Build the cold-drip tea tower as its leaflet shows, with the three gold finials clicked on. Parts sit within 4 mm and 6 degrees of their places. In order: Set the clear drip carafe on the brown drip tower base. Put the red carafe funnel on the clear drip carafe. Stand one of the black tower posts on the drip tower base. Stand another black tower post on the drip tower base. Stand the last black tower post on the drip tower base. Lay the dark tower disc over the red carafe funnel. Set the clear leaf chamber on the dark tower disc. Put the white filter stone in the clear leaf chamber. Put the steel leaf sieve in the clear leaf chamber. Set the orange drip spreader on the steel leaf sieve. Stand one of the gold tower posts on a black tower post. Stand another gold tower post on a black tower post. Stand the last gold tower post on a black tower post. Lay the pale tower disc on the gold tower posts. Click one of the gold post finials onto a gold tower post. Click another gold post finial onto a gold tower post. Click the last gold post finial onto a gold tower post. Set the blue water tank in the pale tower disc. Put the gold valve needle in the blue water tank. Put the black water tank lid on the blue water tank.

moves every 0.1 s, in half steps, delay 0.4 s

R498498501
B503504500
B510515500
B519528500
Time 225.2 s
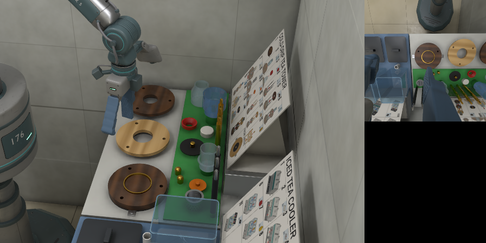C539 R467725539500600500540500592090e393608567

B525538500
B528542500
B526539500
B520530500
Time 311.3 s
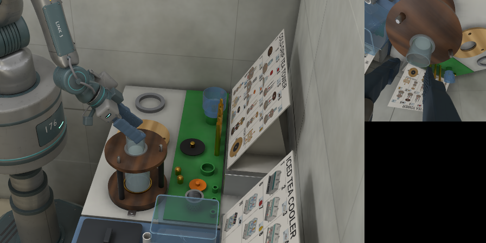C539 R475740549565574517476499597056e404607567

R557486474467498506503
R560510471467500513500
R555524474469502517503
R549528475470502521500
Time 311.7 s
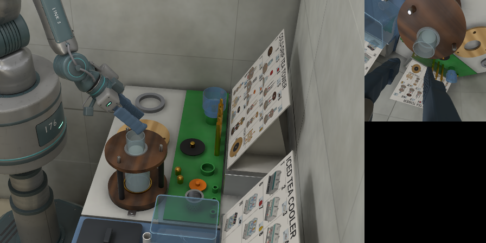C539 R478732548566575507476513596056e399602575

R538526481476504522503
R524520488485504517500
R514514491489502512500
R511512492491502509500
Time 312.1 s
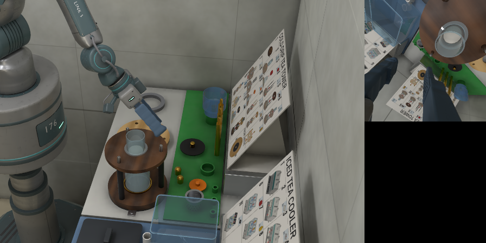C539 R492737541555583487472533590064e408605577

R514510489491502509500
R516514490492502512500
R523524489490504520503
R530536486490508529500
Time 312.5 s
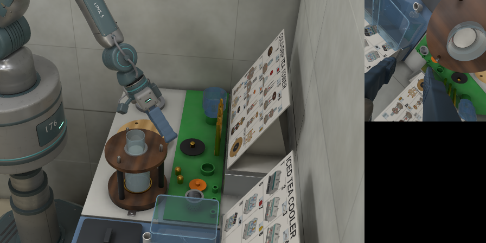C539 R495740539547586480471537589064e415608578

R534544485492508534500
R532546484495508535500
R529550484500510535500
R527552488506512533500
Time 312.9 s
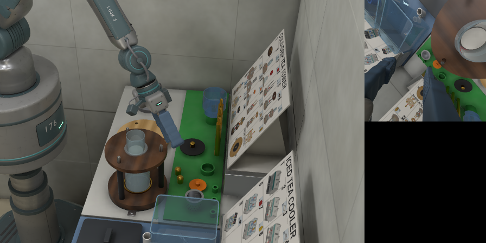C539 R501746536534590473469538587065e424614577

R524558488512512530500
R522560491515510529500
R517566493520510526500
R514570496523510525500
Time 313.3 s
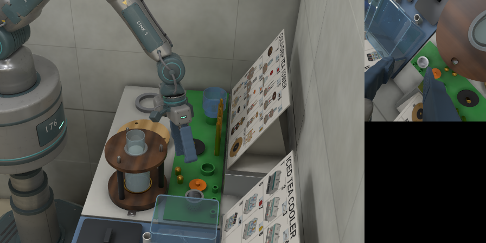C539 R508757533508596471466529589067e440628575

R507564498522506518500
R503552503517504512500
R499526502
R497508501
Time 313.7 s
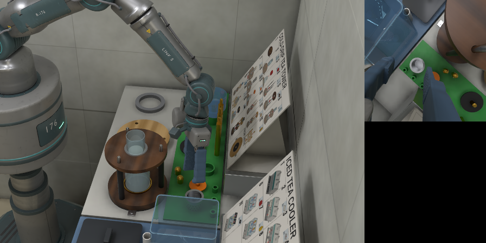C539 R512772532486598486469509595067e453648568

hold
R497498501500500500500
hold
hold
